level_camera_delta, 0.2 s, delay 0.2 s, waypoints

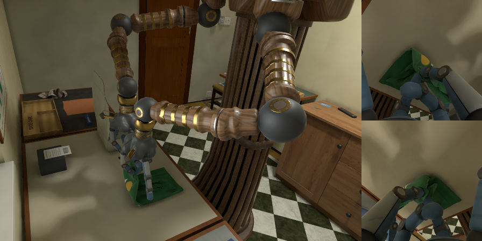R -185 629 865, -2 98 -17, 85 10 51, 1, tips 0 -8 177, 146 0 157, -1 13 179, 26 0 113. L -122 628 741, -16 99 7, -85 -10 -51, 1, tips 0 9 178, 146 0 157, -1 -11 179, 26 0 113. Base. Camera 1568, 4 47 88, 100 -9 0

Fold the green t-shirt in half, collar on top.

R531491517503501496499t500507496i499500501m501490495r500500499 L531491518503500496499t500494496i500500500m501508496r500500499 B500500500
